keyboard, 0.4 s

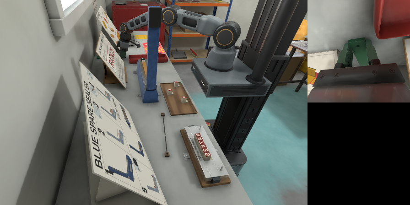R -209 493 1202, -21 98 -3, 17 0 -99, 35. Base. Camera 511, 2 61 79, 100 -3 0

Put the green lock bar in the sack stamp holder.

> r9 x35
